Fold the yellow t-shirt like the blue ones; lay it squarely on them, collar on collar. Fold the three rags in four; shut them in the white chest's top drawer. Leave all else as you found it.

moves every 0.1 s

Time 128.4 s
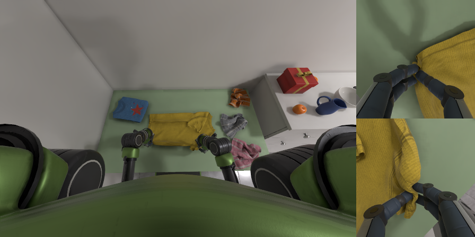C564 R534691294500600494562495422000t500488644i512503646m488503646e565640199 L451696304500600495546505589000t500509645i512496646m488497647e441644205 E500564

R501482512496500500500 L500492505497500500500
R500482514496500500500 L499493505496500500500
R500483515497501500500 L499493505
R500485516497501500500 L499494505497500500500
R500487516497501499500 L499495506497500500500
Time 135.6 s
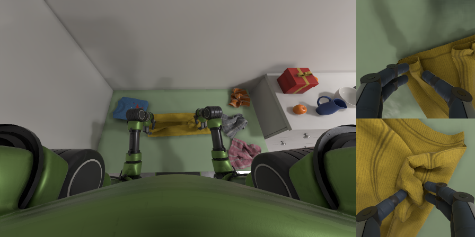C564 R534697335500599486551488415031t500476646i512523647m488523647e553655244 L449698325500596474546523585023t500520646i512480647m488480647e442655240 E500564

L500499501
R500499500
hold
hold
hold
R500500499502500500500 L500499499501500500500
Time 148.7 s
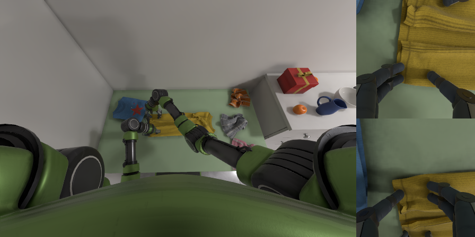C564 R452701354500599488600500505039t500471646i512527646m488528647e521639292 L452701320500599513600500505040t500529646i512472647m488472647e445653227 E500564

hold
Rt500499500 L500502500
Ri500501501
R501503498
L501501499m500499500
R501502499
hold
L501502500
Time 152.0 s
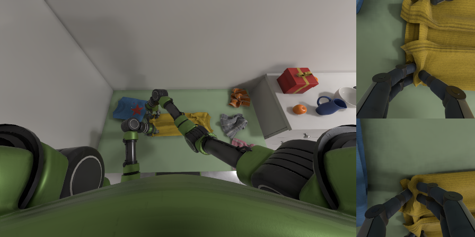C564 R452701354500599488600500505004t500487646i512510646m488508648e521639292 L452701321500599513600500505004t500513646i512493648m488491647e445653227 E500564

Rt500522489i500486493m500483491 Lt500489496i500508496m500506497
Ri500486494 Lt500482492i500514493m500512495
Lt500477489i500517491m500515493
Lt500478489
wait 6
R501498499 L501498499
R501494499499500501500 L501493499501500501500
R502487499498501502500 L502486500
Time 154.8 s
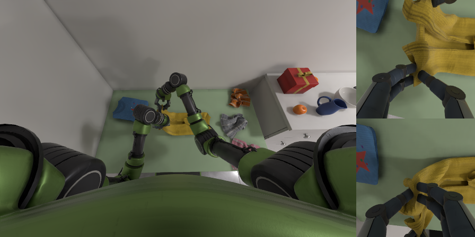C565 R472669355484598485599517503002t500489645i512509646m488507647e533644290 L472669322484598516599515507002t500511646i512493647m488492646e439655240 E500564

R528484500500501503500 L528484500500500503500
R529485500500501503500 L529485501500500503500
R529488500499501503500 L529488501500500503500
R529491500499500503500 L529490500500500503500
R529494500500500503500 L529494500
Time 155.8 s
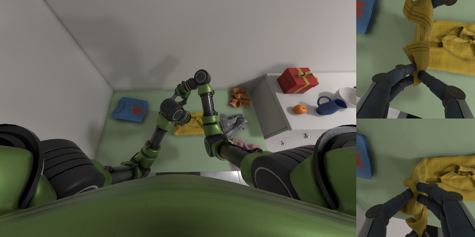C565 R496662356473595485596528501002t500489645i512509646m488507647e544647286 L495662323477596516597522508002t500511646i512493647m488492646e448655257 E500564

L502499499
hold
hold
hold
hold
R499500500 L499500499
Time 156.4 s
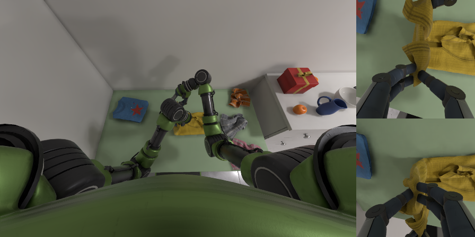C565 R497662356473595485596527501002t500489645i512509646m488507647e545647286 L496662323478596516597521508002t500511646i512493647m488492646e448655257 E500564

hold
hold
hold
hold
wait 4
R511499499501501502500 L510499500500499501500
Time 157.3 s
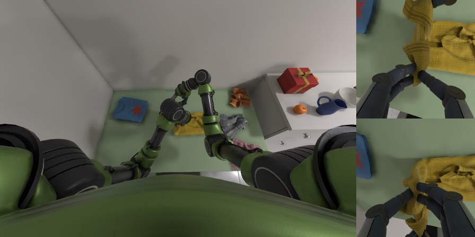C565 R496663356473595485596527501002t500489645i512509646m488507647e545647286 L496662323478596516597521508002t500511646i512493647m488492646e448655257 E500564

R522498499501501503500 L521499500
R530498500501501505500 L530499500500500502500
R531498500501501505500 L532499500
R531500500501502505500 L531499500500500501500
R530500500501502505500 L529500500500499500500
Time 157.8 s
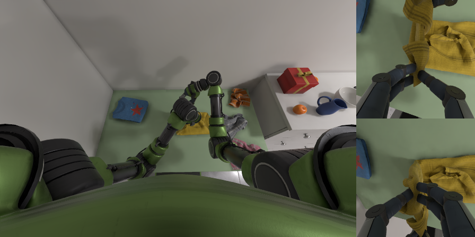C565 R509662356466593487594534499002t500489645i512509646m488507647e549649284 L508662323475596516597524508002t500511646i512493647m488492646e454654262 E500564

R529502500502503506500 L528501500500498499500
R529505500503503507500 L528504500500498498500
R529508499503504507500 L529508501501498498500
R529511499503504507500 L529510501501498497500
R528513499503504507500 L528512500500498497500
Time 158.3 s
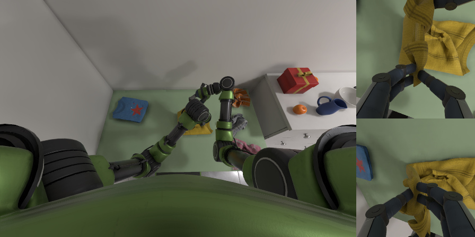C565 R522665357455589493589545496002t500489645i512509646m488507647e554650279 L521665324477596516597521512002t500511646i512493647m488492646e460652265 E500564

R527514500503504507500 L526514500500498497500
R526515500503504507500 L525515500500498498500
R525515500503504507500 L523515501500497498500
R523517499503504507500 L523516500499497498500
R522519499503503506500 L522518500498498497500
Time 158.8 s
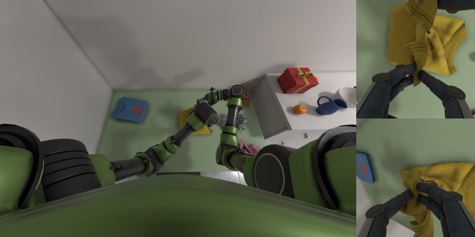C565 R533673357445584500583555492002t500489645i512509646m488507647e558652274 L533672325479597513597519515002t500511646i512493647m488492646e464651266 E500564

R521521500503503505500 L521520500498498497500
R520523500503503505500 L519522501498498498500
R517524500503503505500 L516524501498497498500
R515525500502502505500 L514525501498497498500
R511526500501501504500 L511526500497496499500
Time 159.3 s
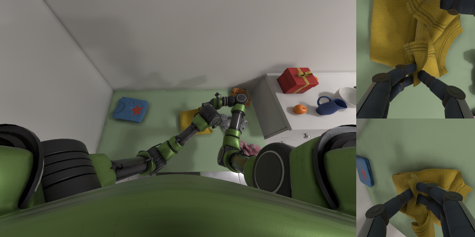C565 R542684358438578506578562492002t500489645i512509646m488507647e560652272 L541683325481598509597517519002t500511646i512493647m488492646e467650268 E500564

R509526500500500504500 L509526500497496500500
R507525500 L506525500497495500500
R505523500500499502500 L504523501497496500500
R503519500 L502518500498497500500
R501514500500500501500 L501513500498498500500
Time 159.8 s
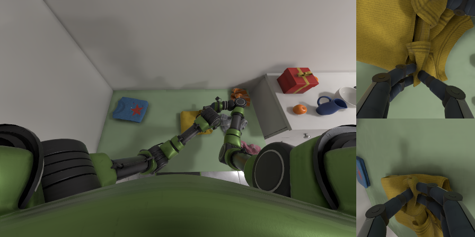C565 R544694358435576505575565492002t500489645i512509646m488507647e562651274 L543694326480598503595519524002t500511646i512493647m488492646e469649269 E500564

L500507499
R499502499 L500503499500499499500
L499500499
hold
hold
hold
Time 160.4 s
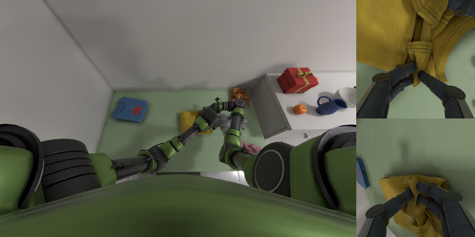C565 R544695358435576505575565492002t500489645i512509646m488507647e562651275 L544695326481598503595518524002t500511646i512493647m488492646e469649269 E500564

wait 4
R499498499500499498500t500518491i500489495m500487494 L500499499500501498500t500482491i500514493m500512495
R499498500500498496500t500506496i500499498m500498497 L500499499500502496500t500494496i500503497m500501498
R500497500500498494500t500493499i500509500m500511499 L500499499501502494500t500507499i500490499m500490500
R500497500499499494500t500488500i500513501m500515500 L499499499501502493500t500512500i500485499m500487500
R500497499499499494500t500486501i500513501m500515501 L499498499501502493500t500513501i500484500m500486501
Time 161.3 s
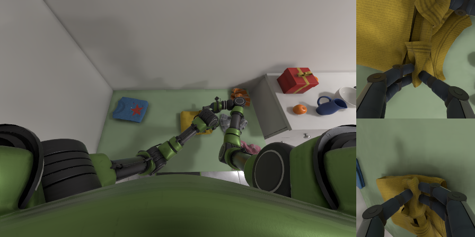C565 R545695358439579503579561493014t500484644i512515646m488514646e562651275 L544695326487599504597512522013t500516645i512487646m488485646e466650268 E500564

R500498499499498494500t500492501i500508501m500509501 L500498499501503493500t500508501i500490501m500492501
R500498499500498493500i500503500m500503500 L500499499501503494500t500503500i500497500m500497500
R500497500500498493500 L500499499501503494500
R500497499500499493500t500501500 L500499500501503494500
R500498499499498494500 L500498499501502493500t500499500
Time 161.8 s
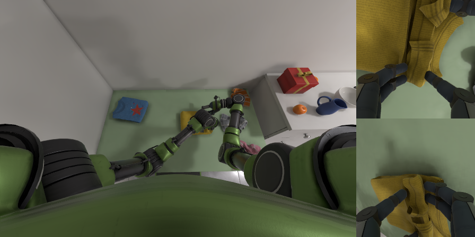C565 R545694359448585501585552495029t500476645i512522646m488522646e561651275 L545694326497600505598502518029t500524645i512478646m488478646e463651266 E500564

R500498499499498494500 L499499499501502493500
R500498499499498494500 L499499499501502494500
R500498499 L499499500501502496500
hold
R500499499500500499500 L500499499
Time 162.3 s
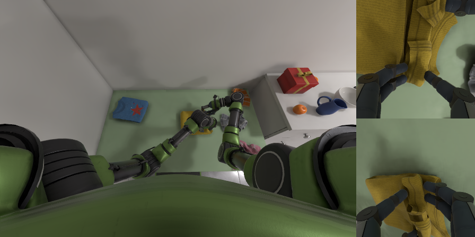C565 R546694358454589499589546496029t500477645i512522646m488522646e561651276 L545694326505600507599494515028t500523645i512478646m488478646e460652264 E500564

hold
hold
R498498499500500499500t500495500i500504500m500505500 L499500499500499499500
R497497499500500497500t500489500i500511500m500511500 L498500499499498498500
R497495499499501495500 L498499499499497497500
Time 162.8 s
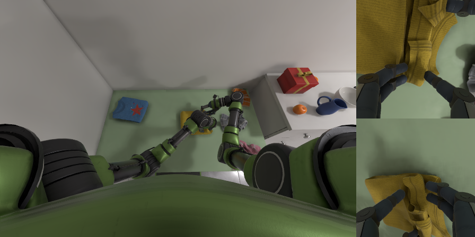C565 R546694358456590499590544496041t500470645i512528647m488529646e560651276 L545694326506600506598493517028t500523645i512478646m488478646e459652264 E500564

R497494499499501493500i500507500 L498499499499495496500
R496494499499501491500 L498499499499494495500
R496495499498501490500 L497499500498493495500
R496496498498502490500 L497499500498493494500
R497496498498502490500 L497499500498492494500
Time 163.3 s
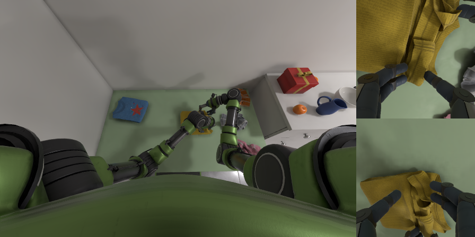C565 R545692358469595497595531493050t500466645i512533646m488533646e559651275 L544694326513599504595486526028t500523645i512478646m488478646e457653262 E500564

R497497498498502489500 L498499499498492494500
R497497499498501489500 L498499499498492494500
R497498499498501490500 L498500499498493494500
R498499499497501490500 L498500500497494495500
R498503499495500491500 L498500501495495495500
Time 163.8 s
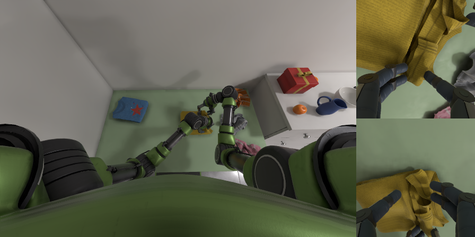C565 R544691358485599494598515490050t500466645i512533646m488533646e557652275 L544694326521598502590480537028t500523645i512478646m488478646e454654260 E500564

R499506499494499492500 L498500501493496494500
R499508499493498492500 L498501502493497494500
R500508499493498493500 L498501502493498494500
R501505499494499494500 L499501501493499496500
R503503499495501496500 L501500500494499497500
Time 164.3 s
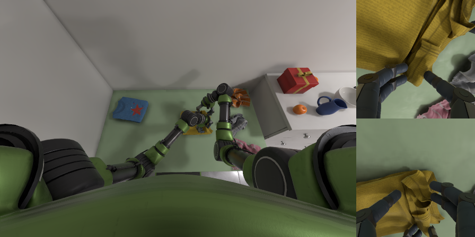C565 R545695357495599484600503491050t500466645i512533646m488533646e556650279 L544695327529595492587477543028t500523645i512478646m488478646e453654260 E500564

R507500499497503498500 L505499500494500498500
R512499499499505499500 L509499500495500498500
R516499499499505499500 L513499501496501498500
R518499499499505499500 L516500500496501498500
R520499499499505499500 L518499500496500498500
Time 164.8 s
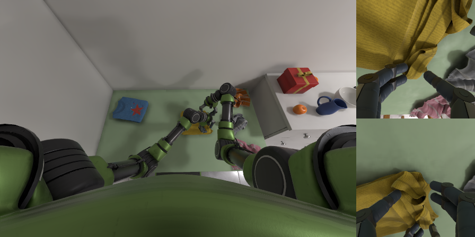C565 R551695357496598481599501484050t500466645i512533646m488533646e557650280 L549695327532594485587478545028t500523645i512478646m488478646e456653264 E500564

R521499499499505499500 L519499500496500499500
R521499499499505499500 L519499500496500499500
R520499499499505499500 L518499500495501499500
R518500499500505499500 L516499500495501498500
R515499499500505499500 L514499499496500498500
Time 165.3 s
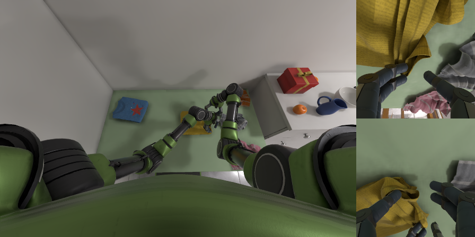C565 R560695357495598480597500476050t500466645i512533646m488533646e559649281 L557695327533592478587479546028t500523645i512478646m488478646e462651270 E500564

R511499499499505499500 L511498499497500498500
R508497499499506499500 L507497499497500498500
R505494499499507499500 L505494500497500498500
R504489499500507499500 L504490500497499498500
R503485499500508499500 L503486499497499497500
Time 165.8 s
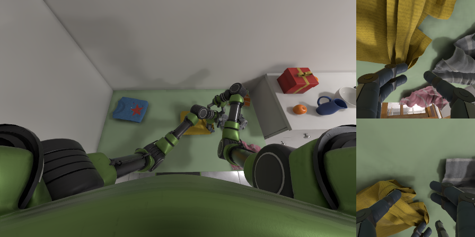C565 R564693357495598480594498467050t500466645i512533646m488533646e560649280 L561692327536590474586479547028t500523645i512478646m488478646e465649272 E500564

R502483499499508499500 L503482499497499497500
R501482499499507500500 L502482500497499497500
R501483499499506500500 L501482500
R500486499500505500500 L500486499498500498500
R500489499500504499500 L500489499
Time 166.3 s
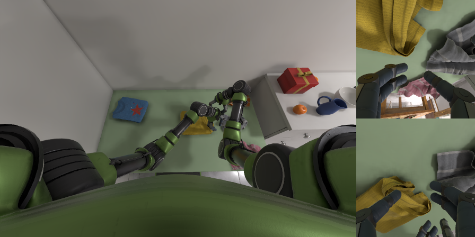C565 R565686357493598479590498457050t500466645i512533646m488533646e561649280 L562685327539587471584478549028t500523645i512478646m488478646e465649273 E500564

R499493499
L499496499
R499498499500500500500
hold
hold
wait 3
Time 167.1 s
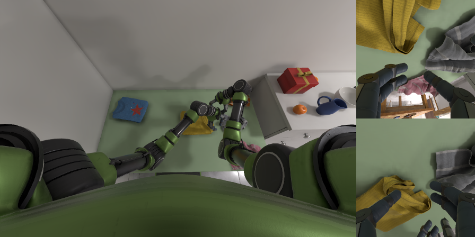C565 R565684357493598479590497456050t500466645i512533646m488533646e561649280 L562684327540587471584478549028t500523645i512478646m488478646e465649273 E500564

L495498498501500501500
L491495497503501503500
L484492496506502506500
L479490494509503508500
L472489492511504510500
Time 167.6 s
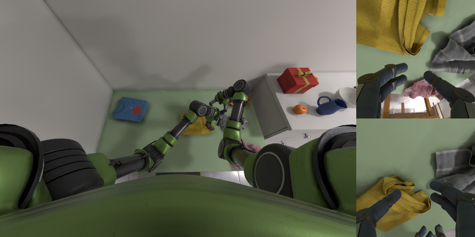C565 R565684357493598479590497456050t500466645i512533646m488533646e561649280 L556682326532592477587481545028t500523645i512478646m488478646e463650271 E500564

L467488492512505511500
L463490492512505512500
L462492493512505512500
L460495493509505510500
L458497494506506507500
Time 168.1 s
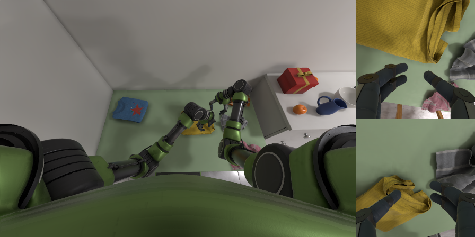C565 R565684357493598479590497456050t500466645i512533646m488533646e561649280 L539678323516598491593488535028t500523645i512478646m488478646e457653265 E500564

L456499494503506505500
L455500494502506504500
L453500495502506504500
L452500495502506503500
L451500495503506503500
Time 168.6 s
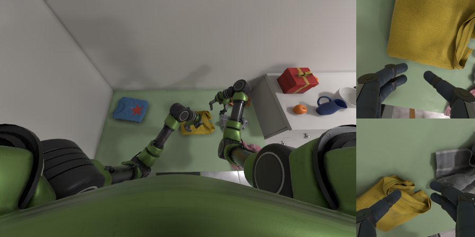C565 R565684357493598479590497456050t500466645i512533646m488533646e561649280 L521678322510599494596492527028t500523645i512478646m488478646e448655257 E500564

L450501495503506504500
L449501495502506504500
L447502495502506504500
L446503495502506504500
L445503496502506504500
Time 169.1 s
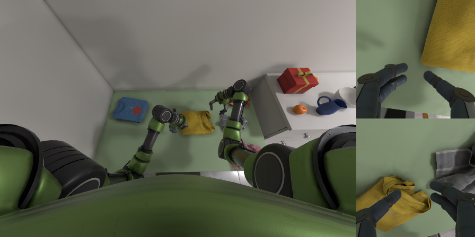C565 R565684357493598479590497456050t500466645i512533646m488533646e561649280 L495679320504600497599497517028t500523645i512478646m488478646e441655247 E500564

L448503496502505503500
L453503497502505503500
L463503497
L473502498501503502500
L484501499
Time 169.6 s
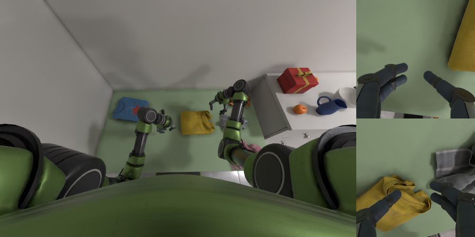C565 R565684357493598479590497456050t500466645i512533646m488533646e561649280 L478681319501600500599499511028t500523645i512478646m488478646e439655239 E500564

hold
L498500499500500501500
hold
hold
R495498500500499500500t500504500i500496500m500496500 L502498500t500504500i500496500m500496500
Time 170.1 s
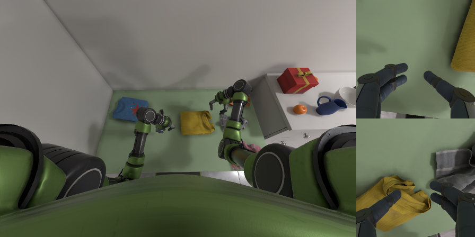C565 R565684357493598479590497456050t500466645i512533646m488533646e561649280 L477681319500600500599500510028t500523645i512478646m488478646e439655239 E500564

R490496502500498500500t500505500i500495500m500495500 L504497500501500500500
R483494504501496500500t500505500 L508496502t500504500
R477492505502495500500t500504500i500496500m500495500 L510495502502500500500
R471492505502493500500t500505499i500497499 L513495503
R467492505502492500500t500502500i500498500 L515495503502501500500
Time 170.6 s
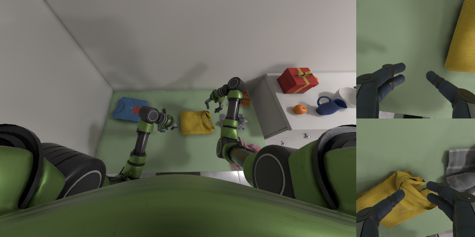C565 R556682360495598481593498463037t500473645i512527646m488527646e559649282 L481679320500600502599500510036t500527645i512474646m488474646e439655240 E500564

R464493504502491501500t500506498i500495499m500496499 L517496504502501500500
R463495503502491501500t500499500i500500501m500499500 L517497503503501500500
R463497501502492501500 L518499503
R463499500502492500500m500501501 L518501502503501500500
R463501499502492500500t500499501 L518503502503501500500
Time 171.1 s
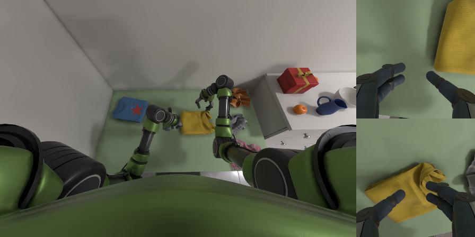C565 R539681361497598483597499476036t500473645i512526647m488526647e554649283 L489679322499600505600500509036t500527645i512474646m488474646e440655244 E500564

R463502499502491501500 L518504502503501500500
R463502499502491501500 L518505501503500500500
R463503499502491501500 L518506501503500500500
R464504497501492501500 L518507499503501499500
R465506496501492501500 L518509499503501499500
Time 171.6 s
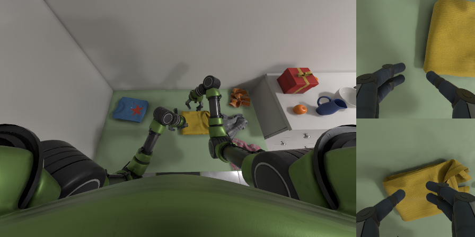C565 R523682360498599485599500489036t500473646i512526647m488526647e550649284 L497682323499600510600500508036t500527645i512474646m488474646e440655245 E500564

R465508494502492501500 L518510499503501499500
R466510493502492501500 L518512499503501500500
R469511492502493501500 L516512499502501500500
R472510493501494501500 L515511499502501499500
R478508493501495500500 L512509499502501499500
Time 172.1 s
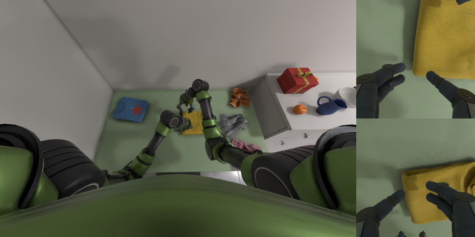C565 R509687358499599487600501501036t500473646i512526647m488526647e545649283 L505687323500599513600499506036t500527645i512474646m488474646e440655246 E500564

R485506495501496500500 L508507499
R492503497 L504504499
R497501498
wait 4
L500500499
hold
hold
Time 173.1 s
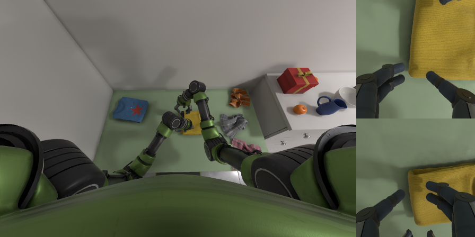C565 R506688357499599488600501503036t500473646i512526647m488526647e544649282 L506688323500599514600499506036t500527645i512474646m488474646e440655246 E500564

R501501499 L500501500
R501503499 L500503500
R502506499 L501505500
R502508499 L501507500
R503510499 L501510501
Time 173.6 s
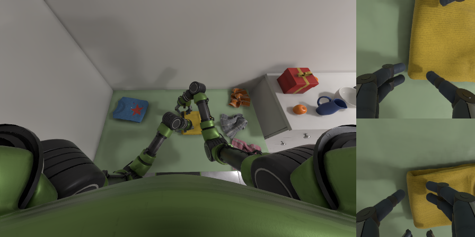C565 R507691357499599487600501503036t500473646i512526647m488526647e544649282 L507691323500599514600499506036t500527645i512474646m488474646e440655246 E500564

R502511498 L500511501
R502511499 L500512501
R501512499 L500512500
R500512499 L500512499
R500512498 L500512499
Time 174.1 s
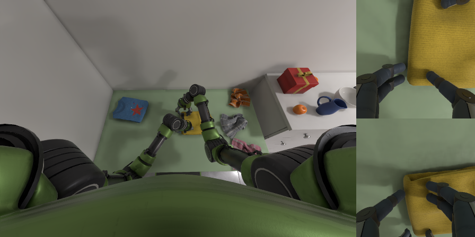C565 R507696357499599487600501503036t500473646i512526647m488526647e545649281 L507696324500599514600499506036t500527645i512474646m488474646e440655246 E500564

R500511499 L500511499
R500510499 L500510499
R500507499 L500507499
R500505499 L500506499
hold
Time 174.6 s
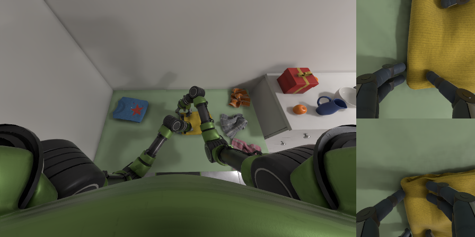C565 R507700357499599488600501503036t500473646i512526647m488526647e545650280 L507700324500599514600499506036t500527645i512474646m488474646e439655245 E500564

R500502499
hold
Rm500501500
Ri500500499
hold
Lt500500501
Rm500501500
Ri500500501
Rt500501500i500501501m500500499 Lt500499500m500501500
Rt500505500i500497501m500495500 Lt500494500i500504500m500505500
Ri500496500m500496500
Rt500505500 Lt500494500i500504500m500505500
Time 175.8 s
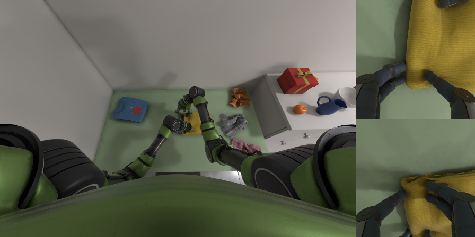C564 R507700357500599488600501503031t500476646i512525646m488523646e545650280 L507700324500599514600499506029t500523646i512476646m488477647e439655245 E500564

Rt500505500i500495500m500496500 Lt500494499i500504500m500505500
Rt500505500m500496500 Lt500494499i500504500m500505500
Rt500505500i500496500m500496500 Lt500494500i500504500m500505500
Rt500506500i500495500m500496500 Lt500495500i500504500m500505500
Rt500506500m500496500 L500500499t500495500i500504500m500505500
